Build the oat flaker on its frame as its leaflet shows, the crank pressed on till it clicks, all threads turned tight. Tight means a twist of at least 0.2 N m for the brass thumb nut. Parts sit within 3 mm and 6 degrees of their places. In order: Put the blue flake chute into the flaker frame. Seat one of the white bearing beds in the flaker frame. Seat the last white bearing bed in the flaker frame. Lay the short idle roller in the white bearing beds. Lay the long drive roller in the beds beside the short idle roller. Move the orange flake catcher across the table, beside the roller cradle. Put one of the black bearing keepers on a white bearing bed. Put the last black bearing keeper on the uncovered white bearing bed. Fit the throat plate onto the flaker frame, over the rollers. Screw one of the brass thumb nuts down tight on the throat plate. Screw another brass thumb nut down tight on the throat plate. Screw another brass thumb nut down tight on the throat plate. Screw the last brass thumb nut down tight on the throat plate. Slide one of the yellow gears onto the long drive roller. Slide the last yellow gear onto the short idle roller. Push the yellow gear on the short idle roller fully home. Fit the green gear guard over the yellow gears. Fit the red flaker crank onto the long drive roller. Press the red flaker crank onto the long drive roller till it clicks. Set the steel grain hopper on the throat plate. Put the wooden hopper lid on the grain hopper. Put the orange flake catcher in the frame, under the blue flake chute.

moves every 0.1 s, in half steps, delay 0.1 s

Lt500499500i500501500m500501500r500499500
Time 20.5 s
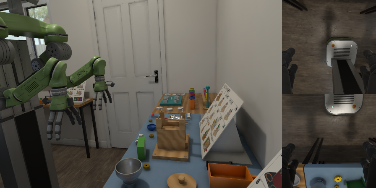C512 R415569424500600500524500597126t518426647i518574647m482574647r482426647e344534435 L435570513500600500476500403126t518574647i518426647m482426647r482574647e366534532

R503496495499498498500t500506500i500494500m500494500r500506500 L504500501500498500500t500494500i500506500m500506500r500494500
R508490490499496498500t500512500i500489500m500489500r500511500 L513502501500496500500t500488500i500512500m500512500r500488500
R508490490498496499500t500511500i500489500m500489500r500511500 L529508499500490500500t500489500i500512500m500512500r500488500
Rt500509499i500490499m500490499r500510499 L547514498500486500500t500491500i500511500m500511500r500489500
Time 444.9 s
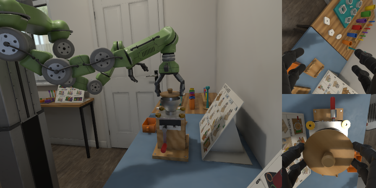C512 R531545454500600500404500527090t519447648i518552647m482551647r482447647e459501433 L496534568552581527572441537098t519557647i518443647m482443647r482557647e419542528

hold
R496500499
R496504499
R495508497
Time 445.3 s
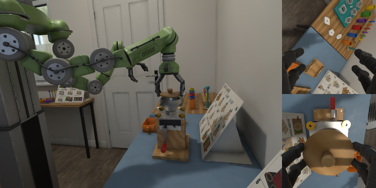C512 R531546454500600500404500527090t519447648i518552647m482551647r482447647e459501433 L496534568552581527572441537098t519557647i518443647m482443647r482557647e419542528

R497510495499500498500
R497514495
R495516497
R496516499
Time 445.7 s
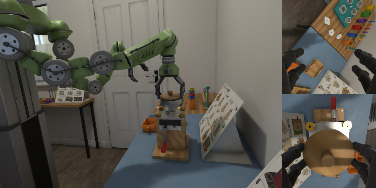C512 R531549454501600500404501527090t519447648i518552647m482551647r482447647e458503433 L496534568552581527572441537098t519557647i518443647m482443647r482557647e419542528

R498510499
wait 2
Rt499510501i501481500m501481500r501522500
Rt500503500i500494500m500494500r500508500
Rt500499500i500501500m500501500r500499500
Rt500499500i500501500m500501500r500499500
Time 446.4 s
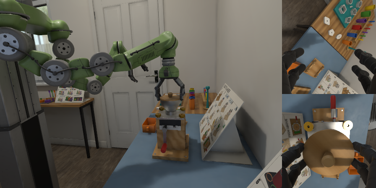C512 R531551454501600500404501527091t519446647i518553647m482552647r482446647e458505433 L496534568552581527572441537098t519557647i518443647m482443647r482557647e419542528

Rt500498500i500502500m500501500r500499500
Rt500498500i500502500m500502500r500498500
Rt500495500i500505500m500505500r500496500
Rt500497499m500505500r500496500
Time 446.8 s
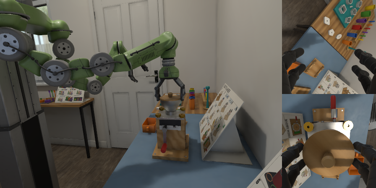C512 R531551454501600500404501527096t519443647i518555647m482555647r482443647e458505433 L496534568552581527572441537098t519557647i518443647m482443647r482557647e419542528

Rr500498500
hold
Rt499499500i500502500m500502500r500499500
R496488499t499495500i500505500m500505500r500495500
R496474499
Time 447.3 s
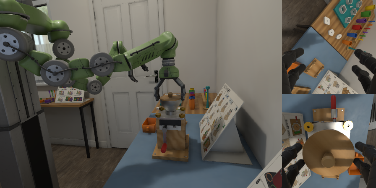C512 R531551454501600500404501527104t519440647i518560647m482560647r482440647e458505433 L496534568552581527572441537098t519557647i518443647m482443647r482557647e419542528

R497454497t500497500
R497442497r500499500
R497448497
R496464499
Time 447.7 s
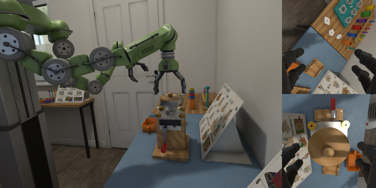C512 R531541454501600500404501527112t518436647i518563647m482563647r482436647e458500433 L496534568552581527572441537098t519557647i518443647m482443647r482557647e419542528

R495482497
hold
hold
hold
hold
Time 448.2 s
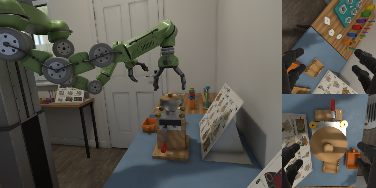C512 R531538454501600500404501527112t518436647i518563647m482563647r482436647e459496433 L496534568552581527572441537098t519557647i518443647m482443647r482557647e419542528

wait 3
R492498486499500498500 L497504490498494499500
R486498469499502496500 L499510482491486498500
R475498443496504491500 L501522465485472498500
R466496420493504487500 L503534450478460495500
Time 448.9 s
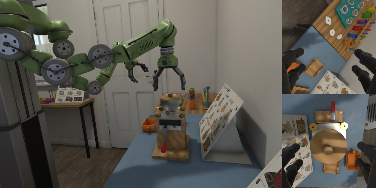C512 R530538451502600499404502528112t518436647i518563647m482563647r482436647e457498432 L496536567551581527570442542098t519557647i518443647m482443647r482557647e419543527

R458496397492506486500 L504546437472448495500
R452494382492508484500 L506552428467440494500
R451494376491508482500 L507556424467434494500
R451494376489508482500e427526451 L507558424469432494500
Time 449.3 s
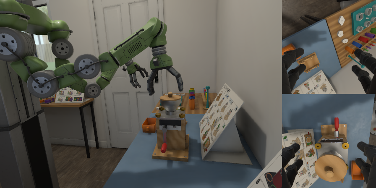C512 R523537432513599495406514531112t518436647i518563647m482563647r482436647e445507423 L497545555544585528547451573098t519557647i518443647m482443647r482557647e418547521

R453496376489508482500 L507558426471432493500
R453496376489508482500e443546457 L507558426471432493500e504512484
R453496376489508482500 L507558426473430493500
R451496376491508482500e459562461 L507560426475430492500e506506484
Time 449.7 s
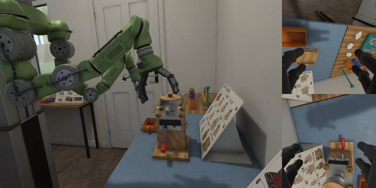C512 R513536406527595487411530535112t518436647i518563647m482563647r482436647e430515413 L499557539534589529503468595098t519557647i518443647m482443647r482557647e419551514

R451494378491508482500 L507556426477430492500
R451496376491508482500 L507558424479428491500
R451496376491508480500 L507558426481428491500
R452498380491508480500 L505558426483428492500
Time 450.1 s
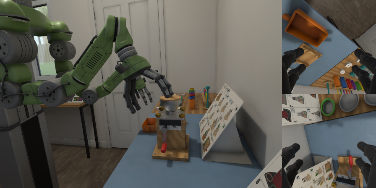C512 R504535381539590480418544537112t518436647i518563647m482563647r482436647e420527405 L500570524524592530453484587098t519557647i518443647m482443647r482557647e420553509

R457496391493508483500 L505558426485426491500
R463496408494506485500 L508558428487428491500
R474498434495504489500 L508560436487434491500
R483498461496504493500 L507562448490444492500
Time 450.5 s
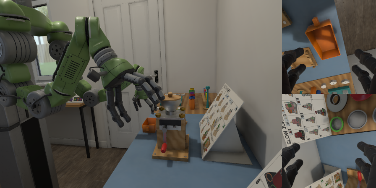C512 R496534358550583474427556539112t518436647i518563647m482563647r482436647e413534399 L502583508514594531415495553098t519557647i518443647m482443647r482557647e424555503

R492496484 L504558476495464495500
L502548501
L501528510498498499500
hold
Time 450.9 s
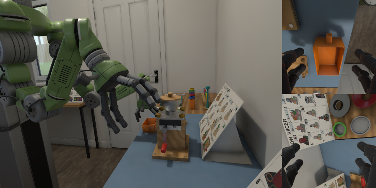C512 R494534352552581472429559539112t518436647i518563647m482563647r482436647e412536398 L503595502508595531404499527098t519557647i518443647m482443647r482557647e426557501

hold
hold
hold
hold
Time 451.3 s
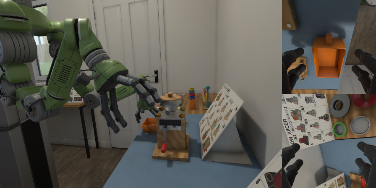C512 R494534353552581472429559539112t518436647i518563647m482563647r482436647e412536398 L503596502508595530404500527098t519557647i518443647m482443647r482557647e426557501

R499498504
hold
hold
R497498503
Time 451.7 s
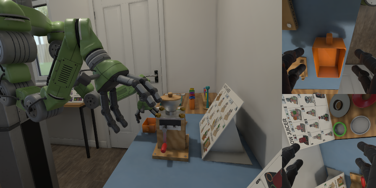C512 R494534353552581472429559539112t518436647i518563647m482563647r482436647e412536398 L503596502508595530404500527098t519557647i518443647m482443647r482557647e426557501

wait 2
L500520508
L502540514
L500550516
L502546516t500496500i500502500m500502500r500498500
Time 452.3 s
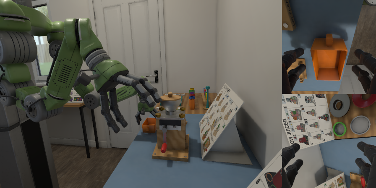C512 R494534353552581472429559539112t518436647i518563647m482563647r482436647e412536398 L504600504508595530404500527098t519557647i518443647m482443647r482557647e425558502

L501536512t500490500i500508500m500507500r500492500
L500522508t500487500i500511500m500511500r500488500
R498498501 L499510504i500511500m500511500r500488500
Li500509500m500510500r500495500
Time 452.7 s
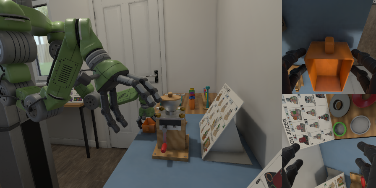C512 R494534353552581472429559539112t518436647i518563647m482563647r482436647e412536398 L504608506508595530404499527082t519548647i518450647m482449647r482550647e424559503

Lt500509500i500499500m500499500r500495500
Lt500499500i500513499m500512499r500486499
Lt500486499i500528496m500528496r500471496
Lt500474497i500540491m500540491r500460490
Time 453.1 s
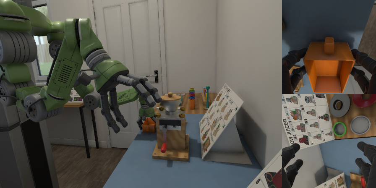C512 R494534353552581472429559539112t518436647i518563647m482563647r482436647e412536398 L504608506508595530404500527080t519550647i518454647m482454647r482545647e424559503

Lr500459490
hold
hold
L498480501
L496464499
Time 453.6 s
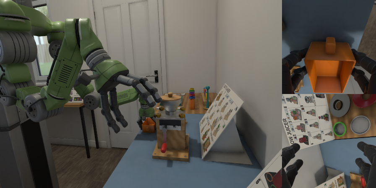C512 R494534353552581472429559539112t518436647i518563647m482563647r482436647e412536398 L504608506508595530404500527073t519546647i518457647m482457647r482545647e424559503

L492450492498510501500
L485450481497524503500
L476464463495544505500
L468484449494562508500
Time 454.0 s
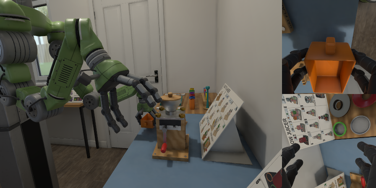C512 R494534353552581472429559539112t518436647i518563647m482563647r482436647e412536398 L503599503511596526408500539073t519546647i518457647m482457647r482545647e423559503

L461496440493572506500
L461498440493574504500
L461500440494574502500
L461500440496574501500
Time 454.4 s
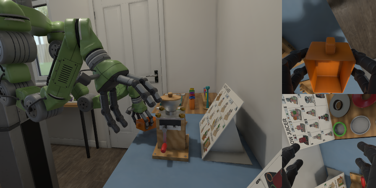C512 R494534353552581472429559539112t518436647i518563647m482563647r482436647e412536398 L495598491518597515439499579073t519546647i518457647m482457647r482545647e415562503

L461502440498572499500
L461500440498572494500
L461504440500574492500
L462506444499572490500
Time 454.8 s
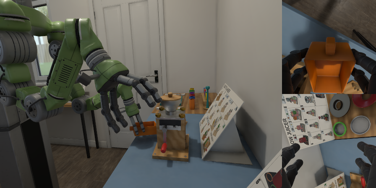C512 R494534353552581472429559539112t518436647i518563647m482563647r482436647e412536398 L488598477525597502487501599073t519546647i518457647m482457647r482545647e406564503

L477512450500558492500
L494516460500542492500
L510516475499522496500
L516514490499508498500
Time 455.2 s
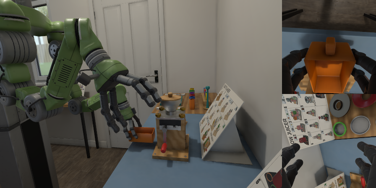C512 R494534353552581472429559539112t518436647i518563647m482563647r482436647e412536398 L484601467529595492526500597073t519546647i518457647m482457647r482545647e400566504

L512506499
hold
hold
hold
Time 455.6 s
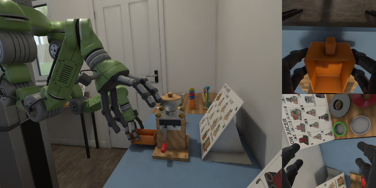C512 R494534353552581472429559539112t518436647i518563647m482563647r482436647e412536398 L487603466529595492527500596073t519546647i518457647m482457647r482545647e402565504

hold
L502500499
L504500499500498500500
L506500498
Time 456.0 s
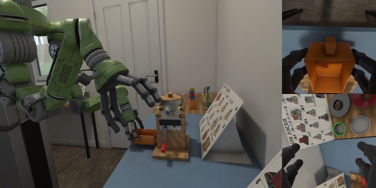C512 R494534353552581472429559539112t518436647i518563647m482563647r482436647e412536398 L487603466530595492527500596073t519546647i518457647m482457647r482545647e402565504

L510498497
L514498496
L517498495
L519498495500500500500
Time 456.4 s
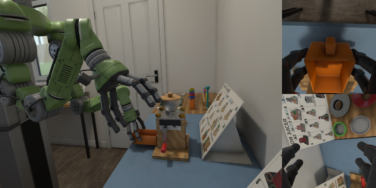C512 R494534353552581472429559539112t518436647i518563647m482563647r482436647e412536398 L490603465529595492526500597073t519546647i518457647m482457647r482545647e404565503

L515500496
L510498497
hold
L501498502
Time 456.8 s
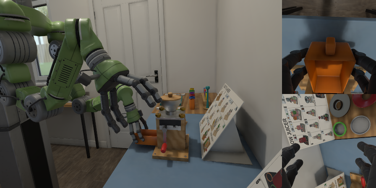C512 R494534353552581472429559539112t518436647i518563647m482563647r482436647e412536398 L493603464529595493526500597073t519546647i518457647m482457647r482545647e407564501

L499498502
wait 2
L502498499
L508498498
L519498495
